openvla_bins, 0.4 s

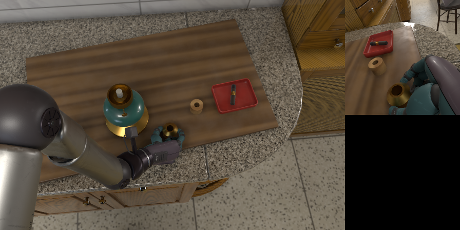R -7 48 902, 9 -47 88, 99 13 -3, 27, tips 15 17 124, 15 74 126, 6 44 74, -10 40 66, -22 39 60. Camera 893, 2 -39 -92

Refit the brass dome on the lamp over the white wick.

128 117 103 128 128 128 28 128 140 126 129 117 126 128 128 124 128 128 124 129 128 126
